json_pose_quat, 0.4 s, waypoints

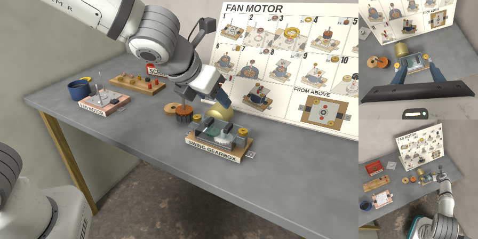R 175 -476 195, 36 -52 -77, -81 -58 1, 60. Base. Camera -285 -359 461, 82 -6 -56, -12 -99 -8
{"arm": {"position": [0.175, -0.476, 0.195], "rotation": [0.160, 0.838, -0.429, 0.297], "gripper": 0.060}, "base": [0.000, 0.000, 0.000]}

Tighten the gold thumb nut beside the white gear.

{"done": true}
